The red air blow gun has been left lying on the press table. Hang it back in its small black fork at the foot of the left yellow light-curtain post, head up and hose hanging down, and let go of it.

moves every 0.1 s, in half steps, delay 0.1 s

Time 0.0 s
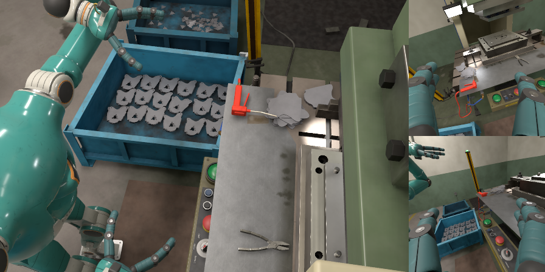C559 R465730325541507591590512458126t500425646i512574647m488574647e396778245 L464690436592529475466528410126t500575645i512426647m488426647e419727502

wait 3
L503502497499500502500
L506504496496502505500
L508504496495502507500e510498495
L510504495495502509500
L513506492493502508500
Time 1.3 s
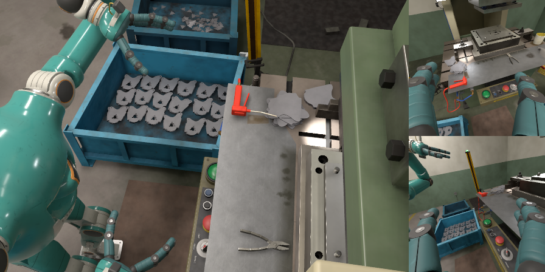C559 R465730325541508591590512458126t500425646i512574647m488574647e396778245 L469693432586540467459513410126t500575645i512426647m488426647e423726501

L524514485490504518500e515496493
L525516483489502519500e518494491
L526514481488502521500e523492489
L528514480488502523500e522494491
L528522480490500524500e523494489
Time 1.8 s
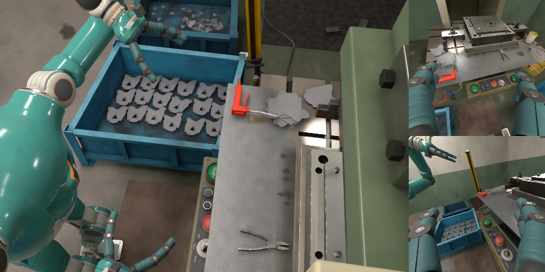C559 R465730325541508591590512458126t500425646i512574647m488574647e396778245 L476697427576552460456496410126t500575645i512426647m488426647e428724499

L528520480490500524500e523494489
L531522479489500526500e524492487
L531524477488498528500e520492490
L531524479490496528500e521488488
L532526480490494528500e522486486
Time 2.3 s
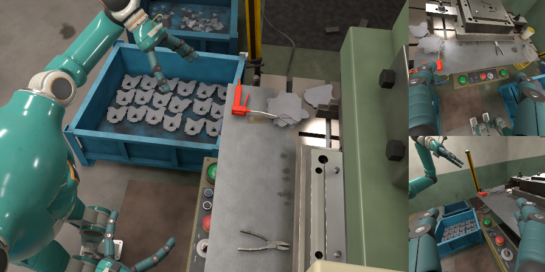C559 R465730325541508591590512458126t500425646i512574647m488574647e396778245 L484703421561565455460476411126t500575645i512426647m488426647e434722495

L532528480490494528500e520484486
L532530480491492531500
L532530481494490530500e522484484
L531534483494488530500e520484486
L532534486494486530500e517484487
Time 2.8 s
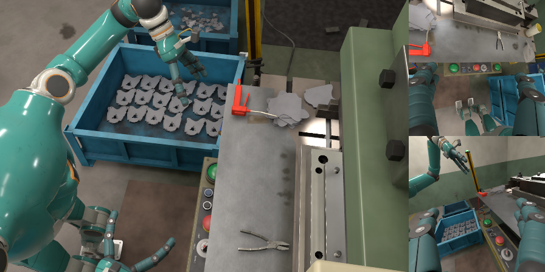C559 R465730325541507591590512458126t500425646i512574647m488574647e395778245 L492711416544577454477460411126t500575645i512426647m488426647e440718491

L531534490496484530500e517482487
L532532492497482528500e515476486
L531536496499480527500e512478489
L530534500499480527500e512478489
Re498500499 L530536504499478527500e510480489
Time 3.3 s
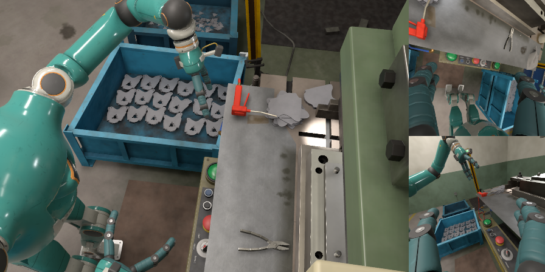C559 R465730325541507591590512458126t500425646i512574647m488574647e395778245 L501720413528586457504454411126t500575645i512426647m488426647e445712487

Re501500496 L531536509500476525500e508478488
L529534514503474522500e506476487
L528532518503474522500e506476487
L528530522504472520500e503480491
L527530526504470518500e503480491
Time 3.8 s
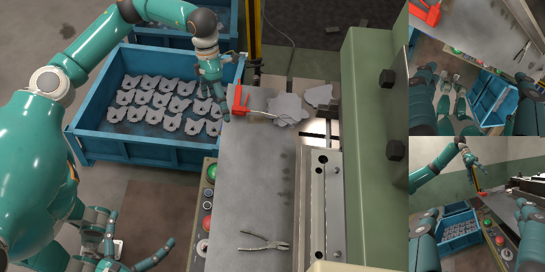C559 R465730325541507591590512458126t500425646i512574647m488574647e395778245 L509730417516591463535460415126t500575645i512426647m488426647e447706484

L525528532504470518500e501478492
L524524536503470516500e498476493
L520524539504470514500e498476493
L519522543506470513500e498478493
L518518544506470513500e498480493
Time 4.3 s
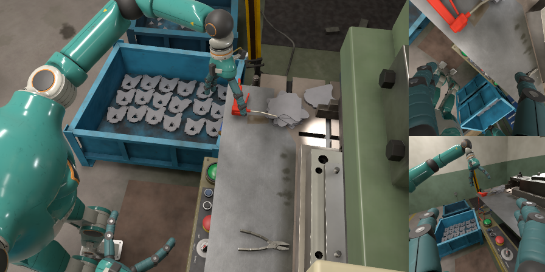C559 R465730325541508591590512458126t500425646i512574647m488574647e395778245 L516737426510595470563470429126t500575645i512426647m488426647e448700481

L518516546505470510500e498482495
L517514548506470508500e495482496
L515510550506470508500e496480494
L511508548504472508500e495482496
L508506549504474506500e492482497
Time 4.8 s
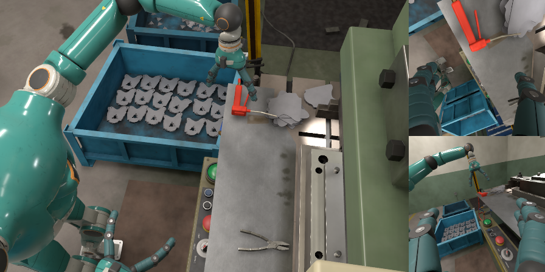C559 R465730325541507591590512458126t500425646i512574647m488574647e395778245 L521741440508597477585481451126t500575645i512426647m488426647e446694480

L508504549505474504500e492482497
L507502547505476504500e494488498
L506500544506478502500e494490500
L504502544506480502500e492488499
L503500541504480501500e494486498
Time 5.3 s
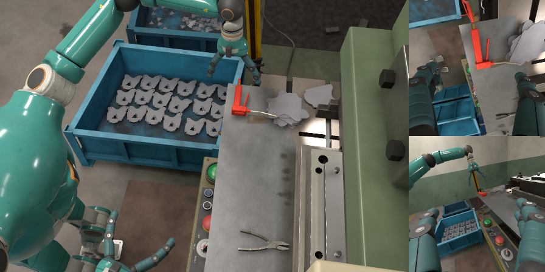C559 R465730325541507591590512458126t500425646i512574647m488574647e395778245 L523742452509598483594485469126t500575645i512426647m488426647e445691479

L500498536503482503500e494490498
L502498532504484501500e496492499
L501498528502488501500e496494501
L500498525502490501500e496494501
L499498521502490501500e496496501
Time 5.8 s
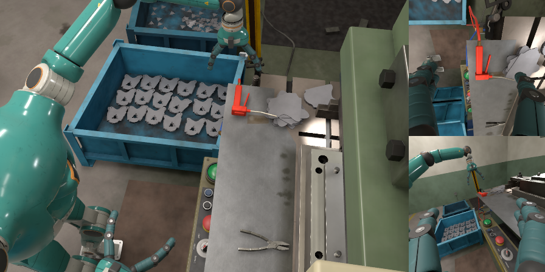C559 R465730325541507591590512458126t500425646i512574647m488574647e395778245 L523742461510599486598488483126t500575645i512426647m488426647e444688479

L499500515502492501500e498498499
L501500511e498498499
L501498504500498500500
hold
hold
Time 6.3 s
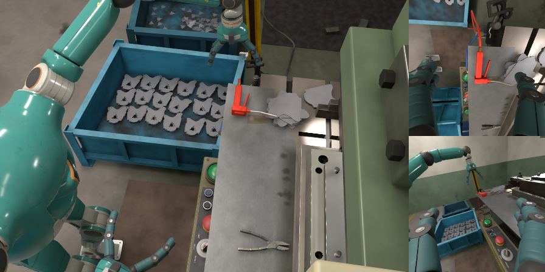C559 R465730325541507591590512458126t500425646i512574647m488574647e395778245 L523741465510599487599488488126t500575645i512426647m488426647e443687479

hold
R509502516501502503500t500505500i500495500m500495500 L503506499t500495500i500505500m500505500
R520504532504506506500t500512500i500488500m500488500 L505514498t500488500i500512500m500512500
R533506552506510506500 L508524494t500488500i500512500m500512500e506514502
R544510568509514510500t500510499i500490499m500490499e552504522 L511530493t500490500i500511500m500511500e509518503
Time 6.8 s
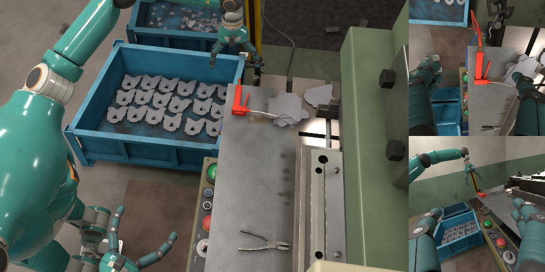C559 R468731330544507590588516456116t500433646i512566647m488566647e398777245 L524743464510599488599488488116t500567646i512434647m488434647e443688479

R549512578511516512500t500507499i500489499m500489499e565512539 L511534493t500493500i500511500m500511500e511514499
R552514582511516512500t500506500i500489500m500489500e570522556 L513536494t500494500i500511500m500511500e510508495
R553514584511516512500t500506500i500488500m500488500e569530577 L513536494501500498500t500494500i500511500m500511500
R553516584511516512500t500506500i500487500m500487500e562538596 L511538493t500494500i500511500m500511500
R553516584510518514500t500507500i500488500m500488500 L509536493t500493500i500511500m500511500
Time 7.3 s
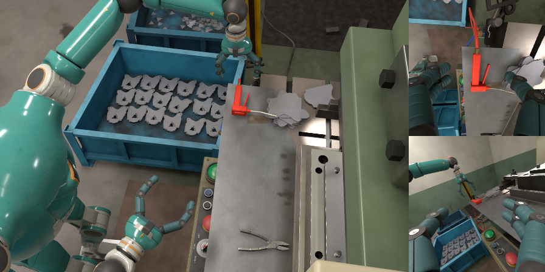C559 R484735354557503582578531445086t500445645i512548647m488548647e418784263 L527754462511599488598488488087t500555646i512451647m488451647e447692478

R553518584512518515500t500508500i500488500m500488500 L506534496t500492500i500511500m500511500
R554518582513518513500t500509500i500488500m500488500 L505528498t500492500i500512500m500512500
R554522582510518514500t500509500i500495500m500495500 L503526499t500491500i500512500m500512500
R554522582510518514500t500509500i500495500m500495500 L501524498500502500500t500491500i500511500m500511500
R554522582513518513500t500509500i500497500m500497500e508512613 L501524498t500491500i500505500m500505500
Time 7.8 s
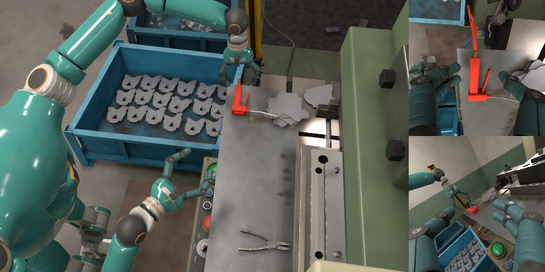C559 R498740374568504573564545438062t500455645i512535647m488535647e425791289 L529762461511599488598488488062t500545646i512466647m488466647e449694478

R552524582513518513500t500501500i500499500m500499500 L500522500t500489500i500504500m500504500
R552526582510518514500t500508499i500492499m500492499 L500522500t500488500
R549526578510518514500t500503500i500499500m500499500 L500522500t500496499i500505499m500505499
R545526571511516512500t500505500e489488593 L500520500t500488496i500512497m500512497
R536522555509512510500t500504500i500499500m500499500e491486569 L500518500t500497500i500501500m500501500
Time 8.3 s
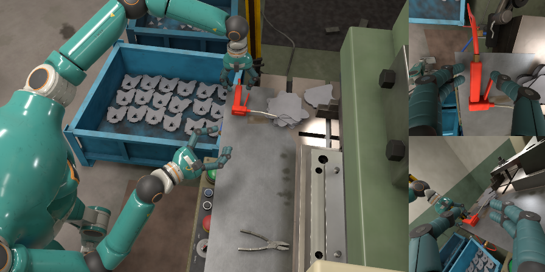C559 R513747396578505562548559435049t500464645i512530646m488530646e425793319 L529768461511599488598488487042t500532646i512473647m488473647e450696478

R525516538506510506500t500513497i500491498m500491498e493488551 L500516500
R512508519t500502500i500501500m500501500e495494528 L500510500i500494501m500494501
hold
hold
Li500497501
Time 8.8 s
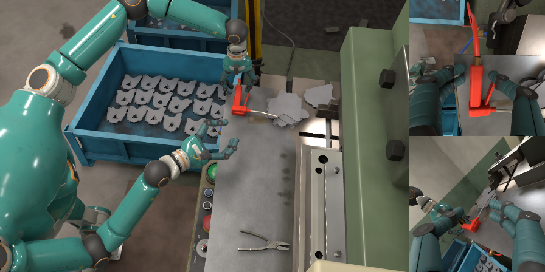C559 R518750403582506557541563434044t500469645i512530646m488530646e424790331 L529770461511599488598488487039t500529646i512474646m488473646e450697478

Lt500495500i500502501m500504500
Lt500494499i500504500
Lt500494499i500504500m500505500
L500502500t500494500i500505500m500505500
Li500504500m500505500
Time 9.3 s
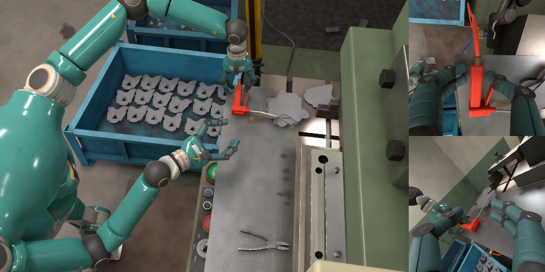C559 R518750402582506557541563434047t500468645i512531646m488531646e424790331 L529770461511599488598488487030t500523645i512477646m488476646e450697478

Lt500496500i500504500m500505500
Lt500495500i500504500m500505500
Lt500495500i500504500m500505500
Lt500499500i500504500m500505500
Lt500489495i500508497m500508497
Lt500476488i500517493m500517492
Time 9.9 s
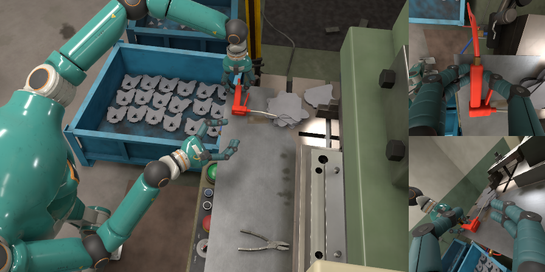C559 R518750402582506557541563434047t500468645i512531646m488531646e424790331 L529770461511599488598488487020t500518646i512482647m488482647e450697478

Lt500467481i500523489m500524488
L500496500
L500480500i500524489m500524489
R499498504 L501462498
R496498505 L498448493496494499500t500470483m500525489
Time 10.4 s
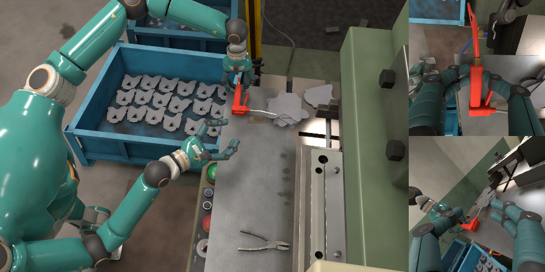C559 R518750402582506557541563434047t500468645i512531646m488531646e424790331 L529769461511599488598488487016t500516644i512483646m488483646e450697478

R496498505499500502500 L496442486490488499500
R497498503 L491452476482482498500
R497498503 L490470467477478498500
R495498507 L487488464475476498500
R495496507 L489494464473474497500
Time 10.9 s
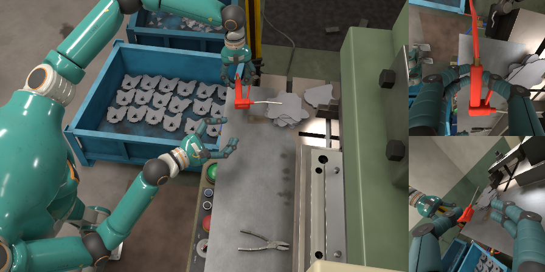C559 R517749404582507557541563434047t500468645i512531646m488531646e424790332 L527757456514597478599486501016t500516644i512483646m488483646e446694480

R495496509e504498499 L487496464473474497500
R493496508e508498494 L488498462473474497500
R493496508e509498493 L488498462473474497500
R495496509e508496494 L487498464473474497500
R495496509 L485498463473474497500
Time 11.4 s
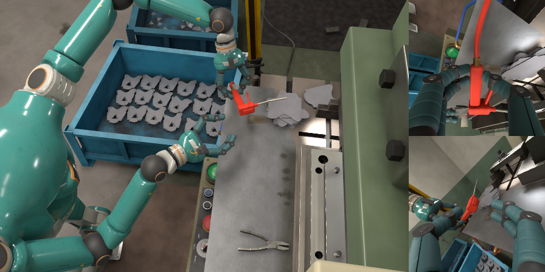C559 R515748406582507557541563434047t500468645i512531646m488531646e425789332 L524756445524589460595488529016t500516644i512483646m488483646e438696487

R495496509 L485500463473476497500
R494496506 L486498461473476497500
R495498507 L488498462473474497500
R496498505 L488498462475474498500
R496496505 L487500464475474498500
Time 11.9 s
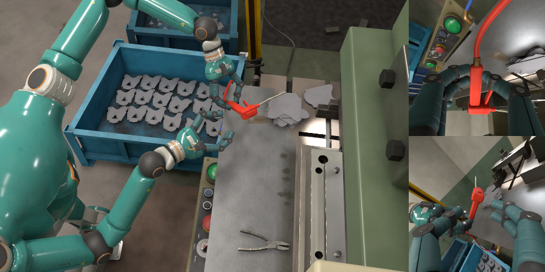C559 R514747408582507557541563434047t500468645i512531646m488531646e425789333 L521755435537577447585496553016t500516644i512483646m488483647e431698492

R496496505 L487498464476476496500
R496498505 L486498466476478496500m500526487
R497498503 L490498473480482497500
L494498481487488500500
R499500502 L497498490494494500500
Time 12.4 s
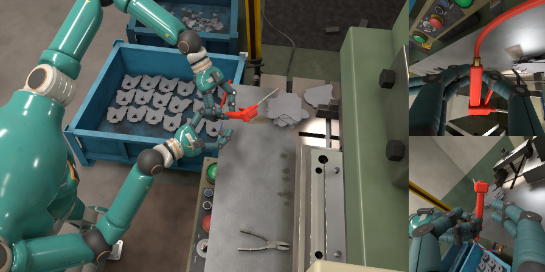C559 R513747409582507557541563434047t500468645i512531646m488531646e424788334 L518754426550564442571507570016t500516644i512483646m488483646e425700495

hold
L498500499
hold
R502502501502498501500t500504500i500496500m500496500
R513510506506496502500t500505500i500495500m500495500
R523518512512494502500
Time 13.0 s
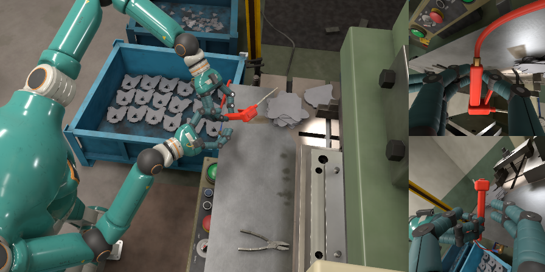C559 R513747410581507558541564435046t500468645i512531646m488531646e424788334 L517754425552563442569509572016t500516644i512483646m488483646e425701496

R534520518512492502500t500505500i500495500m500495500
R536516523510492501500t500505500i500495500m500495500
R531508521
R521502518t500505500i500496500m500496500 Lt500471484
R509500511t500504500i500496500m500496500
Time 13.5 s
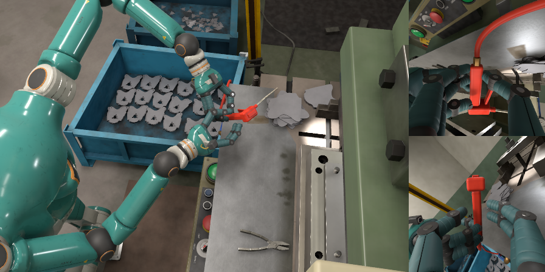C559 R521751415578503563543570443031t500476645i512524646m488524646e428786334 L517754425552563442569509572016t500516644i512483646m488483646e425701496

R503500503t500504500i500496500m500496500
Rt500504500i500496500m500496500
Rt500504500i500496500m500496500
Rt500504500i500496500m500496500
Rt500504500i500496500m500496500
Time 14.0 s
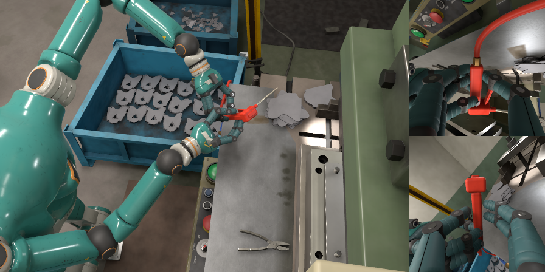C559 R523751416578503563544570443018t500483645i512517646m488517646e429784335 L517754425552563442569509571016t500516644i512483646m488483646e425701496

Rt500504500i500496500m500496500
Rt500504500i500495500m500495500
Rt500505498i500496499m500496499 Lt500478490i500519493m500520491
Rt500517492i500487495m500487495 Lt500492497i500507498m500507498
Rt500528484i500479490m500479490 Lt500501500i500499500m500499500
Rt500530481i500476487m500476487 Lt500502500i500498500m500498500
Rt500530481i500475487m500475487 Lt500503500i500497500m500497500
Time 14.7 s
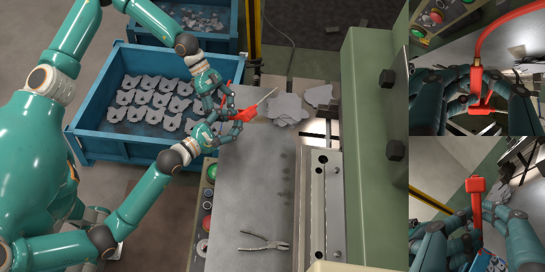C559 R523751416578503563543570443010t500487645i512514646m488514646e429784335 L517754425552563442569509571018t500517645i512482646m488482647e425701496

Rt500529482 Lt500504500i500496500m500496500
Rt500529483 Lt500514500i500488500m500488499
Ri500474487 Lt500519500i500483500m500483499
hold
Lt500509500i500491500m500491500
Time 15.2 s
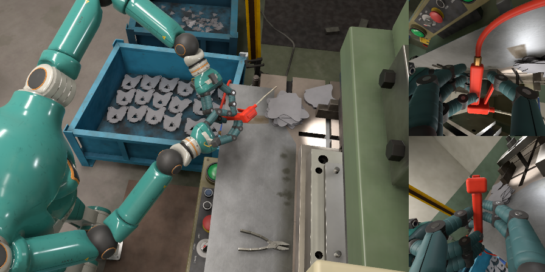C559 R523751416578503563543570443009t500488644i512514646m488514646e429784335 L517754425552562442569509571041t500529645i512472646m488472646e425701496

hold
hold
L499498502502502501500
L492488512504506501500
L482476521508510503500
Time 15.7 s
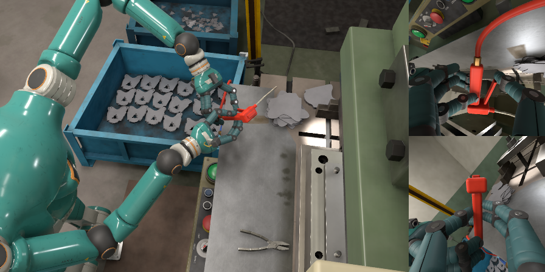C559 R523751416578503563543570443009t500488644i512514646m488514646e429784335 L517754425551563441570509571058t500538645i512463646m488463646e425701496

L480466527515516505500
L483460526519522507500
R500500500498500499500 L494462517521528507500
R500500500495500496500 L504470508521530507500
R502498501493500495500e509496493 L513476500519530507500
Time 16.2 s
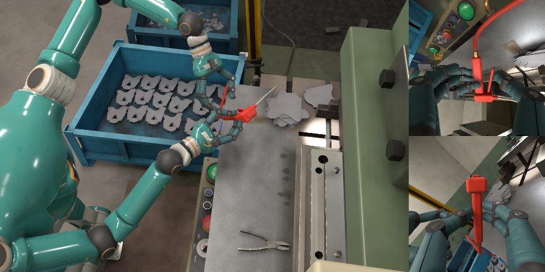C559 R523751416578503563544569443009t500488644i512514646m488514646e429784335 L513745431536574443583503556058t500538645i512463646m488463646e423700496

R502498501493502495500e509496493 L516478497520532505500
R502496501492502493500 L518480496518532502500
R500496500490502492500 L518480496516532501500
R500496500488502492500 L518480498517532500500
R501496503488500492500 L518480498518532498500e541474461
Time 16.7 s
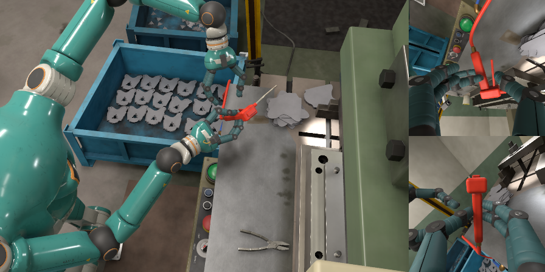C559 R523750416579503561547562437009t500488644i512514646m488514646e430784334 L517739430518584449596497529058t500538645i512463646m488463646e436694488

R502496501486500491500t500528484m500474487 L515478499518532498500e536476462
R502496501486502491500 L515476499518532496500
R502496501486502491500 L515480501518532496500
R501494503485502488500 L513478500517532493500
R502496501485502488500 L511482499518530491500
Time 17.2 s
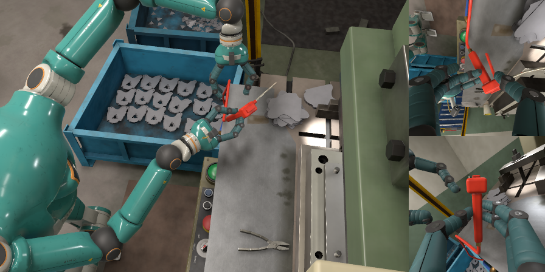C559 R524749417580504560551549429010t500488644i512514646m488514646e433782333 L521733430507591460600491497058t500538645i512463646m488463646e445689478

R502496501484502490500 L509482499518530491500
R502496501484502490500 L507484498518530491500
R504496501485502488500 L508486496518530489500
R504496501485502488500 L506488494521528488500
R502496501484502490500 L505488493522528486500
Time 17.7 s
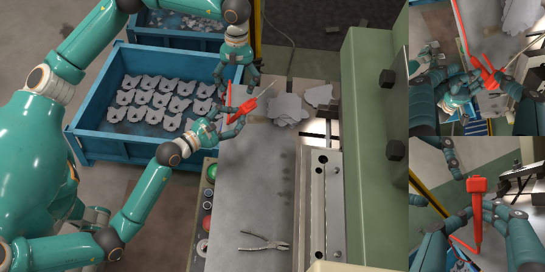C559 R525748417582504558553533422010t500488644i512514646m488514646e435780333 L523729430506596474593485467058t500538645i512463646m488463646e450686471

R500496500484502490500 L503490491522528486500
R501496503485502488500 L502492488522526486500
R501496503487502489500 L503492486522526486500
R502496501486502491500 L503492486522524486500
R502496501486500491500 L503490486524524485500e496480488
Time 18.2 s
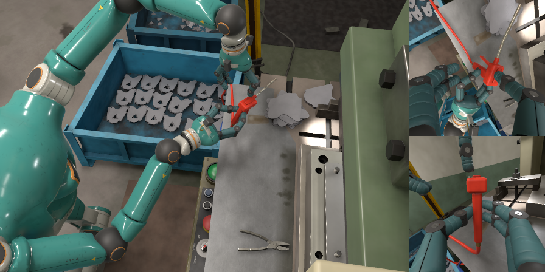C559 R525747418583504556554517418009t500488644i512514646m488514646e437779332 L524727427515598492579483441058t500538645i512463646m488463646e450682468

R502496501488500492500 L501490484524522485500e494478487
R500496500490502492500 L501490484526522486500
R502498501489502494500e510494495 L501490485526520486500
R501498503489502494500 L501488485526520486500
R502498501491502495500 L501490485525518488500
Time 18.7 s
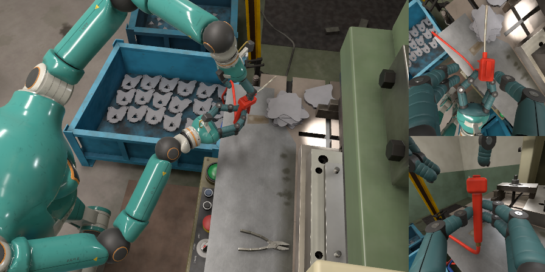C559 R526746418584504554554505416009t500488644i512514646m488514646e439777331 L524724424530595511563489423058t500538645i512463646m488463646e450678465

R500496500495500496500 L500490487520512490500
R501498498497500497500 L501494492513508494500
R500500500 L501498496507504498500
R500500500498500499500
hold
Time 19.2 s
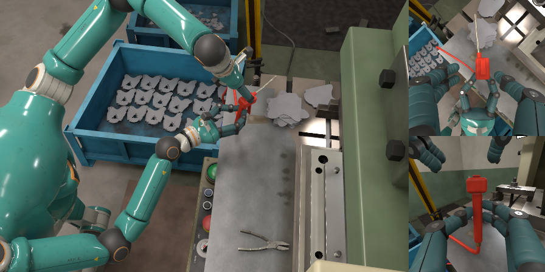C559 R526746418584504554554500416009t500488644i512514646m488514646e440776331 L525722422537590521555497417058t500538645i512463646m488463646e450675462

hold
L503512492503498499500t500495500i500505500m500505500
L508524488507494498500
L512532489507494498500m500505500
L513532492504494499500t500496500i500505500m500505500
L511528499t500496500i500505500m500505500
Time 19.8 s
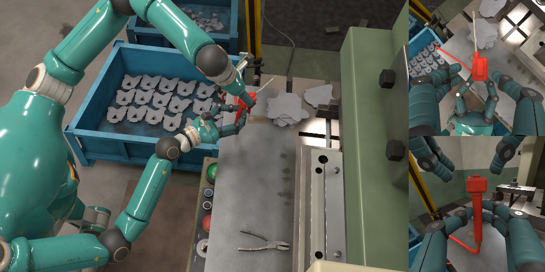C559 R526746418584504554554500416009t500488644i512514646m488514646e440776330 L526727420537589526558499419050t500534645i512467646m488467646e452676458

L508520503t500496500i500505500m500505500
L503510503t500496500i500505500m500505500
Lt500496500i500505500m500505500
Lt500496500i500505500m500505500
Lt500496500i500505500m500505500
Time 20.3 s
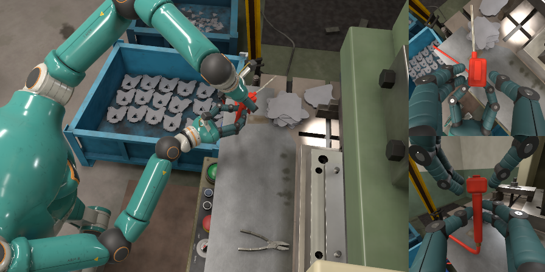C559 R526746418584504554554500416009t500488644i512514646m488514646e440776330 L528731420537589527559500420038t500529645i512474646m488474646e454678457

Lt500496500i500505500m500505500
Lt500496500i500505500m500505500
Lt500496500i500505500m500505500
Rt500527485i500473486 Lt500501500i500500501m500501500
Rt500521490i500479491m500480491 Lt500488496i500509497m500509497
Rt500508497i500493497m500493497 Lt500476490i500518493m500518493
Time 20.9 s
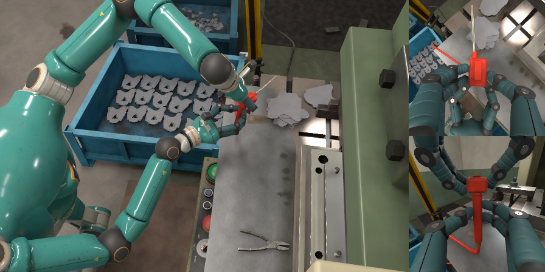C559 R526746418584504554554500416010t500488644i512514646m488514646e440776330 L528731420537589527559500419028t500524645i512479647m488480647e454678457

Rt500499500i500501500m500501500 Lt500467484i500525489m500525489
Rt500498500i500502500m500502500 Lt500469484i500524489m500525489
Rt500497500i500503500m500503500 Lt500469484i500525489m500526489
Rt500497500i500504500m500504500
Rt500487500i500512500m500512500
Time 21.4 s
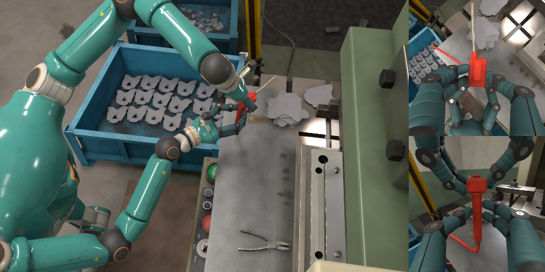C559 R526746418584504554554500416015t500484645i512517646m488516646e440776330 L528731420537589527559500419024t500521644i512481646m488480646e454678457

Rt500479500i500519500m500519500
Rt500473500i500525500m500526500
Rt500478500i500522500m500522500
Rt500486500m500515500
hold
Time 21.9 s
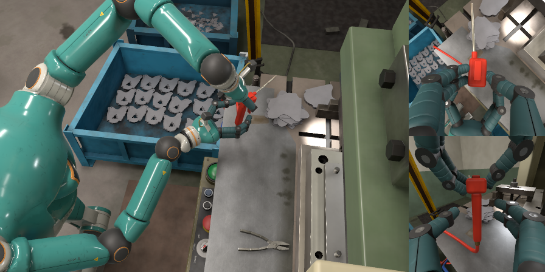C559 R526746418584504554554500416065t500458645i512540647m488540647e440776330 L528731420537589527559500420024t500521644i512481646m488481646e454678457

hold
hold
R496500499
R486500493
R472500484
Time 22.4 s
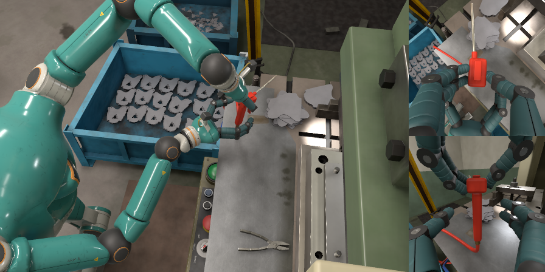C559 R525746418584504554554500416078t500452645i512547647m488547647e440776330 L528731420537589527559500419024t500521644i512481646m488480646e454678457

R456500474500496500500e488524468
R446500473500492500500e490524456 L501498503500502500500
R447502488499482502500e501512454 L502500518503504499500
R456506504497474503500 L505502540503508499500
R464504513497470503500 L507500564505514498500
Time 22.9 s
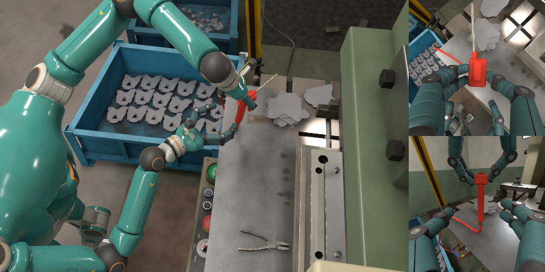C559 R512746413579505562562500421079t500452645i512547647m488547647e437781322 L529731423538588527558501418024t500521644i512481646m488481646e454677458

R469502515497472503500 L510500582505520498500e468514557
R477502511497478503500 L511500591505522498500e463516559
R485502507499484502500 L510500592508520496500e463520557
R492500504 L511502591508520496500e465524553
L512504589508520496500e466526550
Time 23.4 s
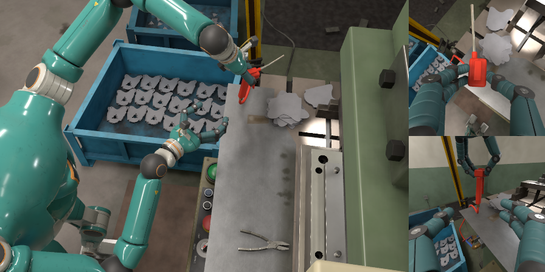C559 R506747417564507576576500435079t500452645i512547647m488547647e443778312 L532731446545586525542504409024t500521644i512481646m488481646e446682473

L512506589506520496500e465526545
L510506586505520498500
R500502500 L509508584507520498500
L511506578507518498500
L509506565505514498500
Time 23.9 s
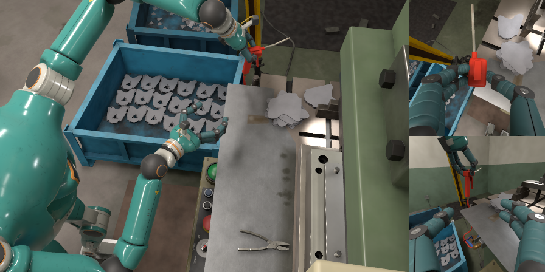C559 R505747417564507576576500436079t500452645i512547647m488547647e443778312 L536734472552583520523509403024t500521644i512481646m488481646e436690486

L505504546503512497500
L502502524
hold
L500498500
hold
